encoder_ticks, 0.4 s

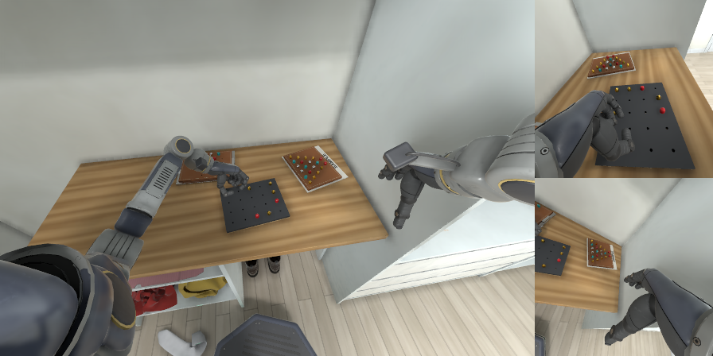R joints 58 94 -56 127 80 -100 64, 389 -180 297, 0 0 -100, 100 2 0, 96, tips 15 -12 123, 21 106 124, 4 106 125, -13 107 122, -28 104 102. L joints 50 48 -56 70 80 -84 -30, 509 203 56, -32 -33 -89, -73 68 1, 12, tips 18 -28 106, 18 -66 108, 6 -44 74, -10 -40 66, -21 -39 59. Torso joints 561. Base. Camera 110 16 620, 65 13 -75, 19 -98 0
2706,3119,1415,3498,2953,906,2780,96,15,-12,123,21,106,124,4,106,125,-13,107,122,-28,104,102,2613,2590,1410,2848,2961,1089,1708,12,18,-28,106,18,-66,108,6,-44,74,-10,-40,66,-21,-39,59,561,0,0,2048

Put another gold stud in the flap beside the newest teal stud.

2706,3120,1417,3496,2955,905,2779,96,15,-12,123,21,106,124,4,106,125,-13,107,122,-28,104,102,2644,2490,1309,3128,2690,1185,1947,12,18,-28,106,18,-66,108,6,-44,74,-10,-40,65,-22,-39,59,560,0,0,2048
